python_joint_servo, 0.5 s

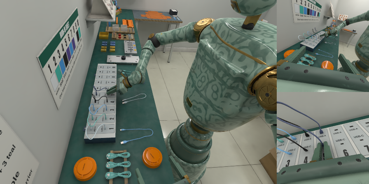R joints 61 43 -98 99 12 -69 120, 559 -223 74, 84 -4 -54, -5 -100 0, 9. L joints 3 52 4 94 157 -92 123, 407 312 228, 22 -95 -20, -97 -23 -1, 110. Torso joints 383. Base. Camera 532 495 717, -17 -73 -66, -99 15 9
right.servo_j([1.067, 0.755, -1.706, 1.726, 0.209, -1.197, 2.091])
right.gripper.move(0.009)
left.servo_j([0.048, 0.909, 0.072, 1.635, 2.738, -1.614, 2.149])
left.gripper.move(0.110)
torso.move(0.383)
base.move(0.000, 0.000, 0.000)

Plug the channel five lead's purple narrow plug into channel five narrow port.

right.servo_j([1.059, 0.745, -1.712, 1.696, 0.205, -1.170, 2.088])
right.gripper.move(0.000)
left.servo_j([0.054, 0.909, 0.067, 1.633, 2.736, -1.613, 2.152])
